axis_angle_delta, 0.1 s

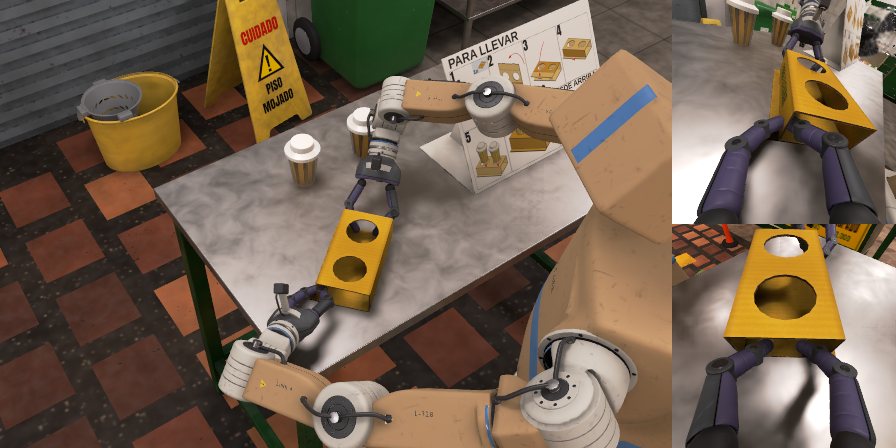R 493 -163 17, -15 77 -62, 98 20 0, 25, tips 0 -20 146, 0 22 147. L 505 33 25, 8 -95 -32, -93 -19 33, 0, tips 0 7 146, 0 -6 146. Base. Camera 71 785 1126, 32 -61 -73, -89 -45 -1

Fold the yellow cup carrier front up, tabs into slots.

right position: -0.2 0.0 -1.1; rotation: -0.98 0.07 0.20 1.0; gripper: 3.6; thumb: 0.0 -0.6 0.1; index: 0.0 0.4 0.1
left position: -0.2 0.0 -0.5; rotation: 0.71 0.70 -0.03 0.9; thumb: 0.0 -2.9 -1.9; index: 0.0 4.0 -3.0
